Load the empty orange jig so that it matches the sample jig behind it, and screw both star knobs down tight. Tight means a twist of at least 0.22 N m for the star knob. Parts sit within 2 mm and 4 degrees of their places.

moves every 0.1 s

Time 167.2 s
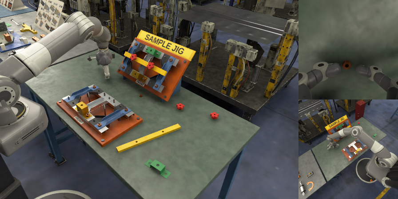C536 R432697582497600509472491595030t500472658i530625657m500526660r470625657e429584488

R500506500
R500504500t500507500m500496500
Rm500495500
Rm500495500
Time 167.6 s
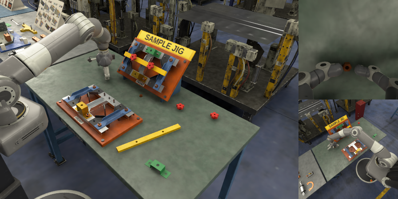C536 R431699582497600509472491595021t500478658i530625657m500522660r470625657e429586488

Rt500503500m500495500
Rt500502500m500495500
Rt500503500m500495500
Rt500504499m500495500
Rt500500499m500498499
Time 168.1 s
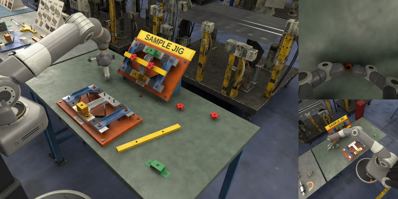C536 R431698582497600509472491595014t500480659i530625657m500517661r470625657e429585488

Rt500501498i500498502m500495497r500498502
Ri500496504r500496503
Rt500503498i500495504m500495498r500495504
Ri500496504r500496503
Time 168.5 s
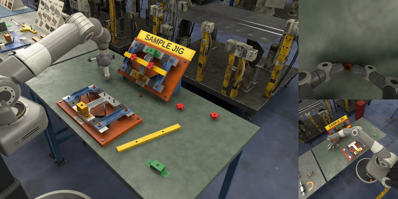C536 R431698582497600509472491595013t500480658i530621661m500516659r470620661e429585488

Rt500504498i500495504m500494498r500493506
R500497500i500493505r500492506
R500492499t500505498m500493497
R499485497t500506498i500494504m500492496
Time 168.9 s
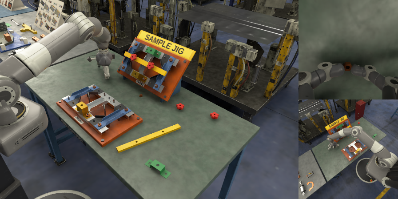C536 R431697582497600509472491595012t500480658i530613666m500516660r470612667e429584487

R496480493t500506497i500493505m500491495r500495503
R491477482t500507497i500492505m500490495r500493504
R485476469i500493504m500489494r500493504
R480477458t500508496i500495503m500488494r500492504e507458471
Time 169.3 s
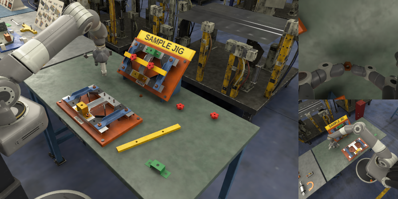C536 R428688574498600509472490595012t500481658i530605671m500516660r470605671e431572481

R477480451499501500500i500494503r500492504e505457467
R475483448i500494503r500492504
R474484447
R474485447499501501500i500495502
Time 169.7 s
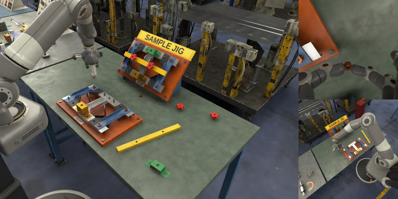C536 R418680552498600510472490596012t500481658i530599675m500516660r470597675e431552466

R475487447
R475489447e489470469
R474491447e487472470
R474493446499501501500e484473471
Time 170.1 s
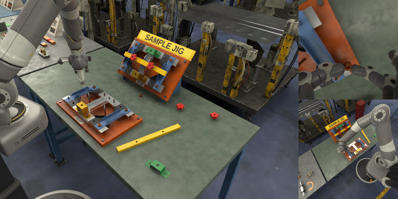C536 R407675529498599510473490596012t500481658i530595676m500516660r470596676e425537452

R475496447e482474473
R477500449e481479478
R480504455e483484483
R486508468499501500500e489492493
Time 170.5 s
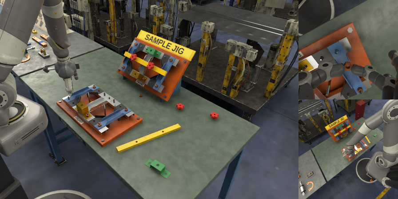C536 R397674506498599510474490596012t500481658i530595676m500516660r470596676e416527442

R492510481e496498501
R496507493e500501503
Re501501501
R500500500499500501500
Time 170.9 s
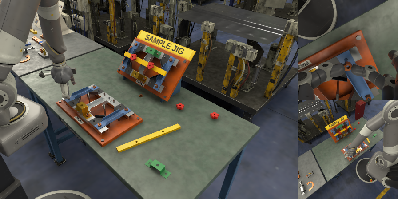C536 R395677501498600509475491596012t500481658i530595676m500516660r470596676e415527442

hold
hold
R500501499499499500500
R500503499498498500500
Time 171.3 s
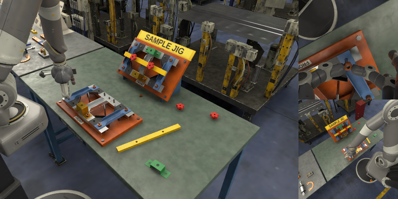C536 R395677501498600508475492596012t500481658i530595676m500516660r470596676e416527442

R501506499498498501500
R501508500498499501500
R501509500
R500509500
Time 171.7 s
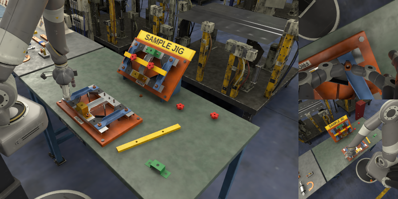C536 R396681501496600505473494596012t500481658i530595676m500516660r470596676e419530445

R499509500
R500509499
R500505500
hold
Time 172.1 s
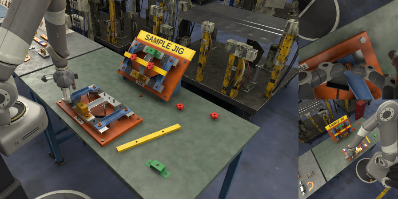C536 R396684501496600505473494596012t500481658i530595676m500516660r470596676e419532449

hold
Rt500505498m500490495r500499500
Rt500502499m500497498
Rt500499500m500501500r500501500
